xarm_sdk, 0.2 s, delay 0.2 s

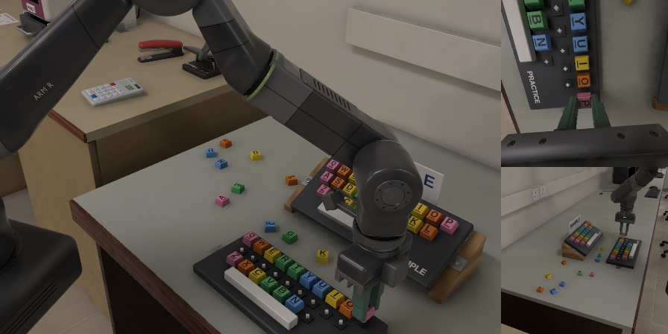R 212 -600 57, 0 0 -100, 89 -45 0, 20. Base. Camera -381 -640 654, 79 30 -53, 35 -94 0
arm.set_servo_cartesian([211.8, -599.5, 56.8, -179.9, -0.2, 63.2])
arm.set_gripper_position(156)
base.move(0.0, 0.0, 0.0)

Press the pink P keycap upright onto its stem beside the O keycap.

arm.set_servo_cartesian([213.4, -599.4, 56.0, -180.0, -0.1, 63.1])
arm.set_gripper_position(2)
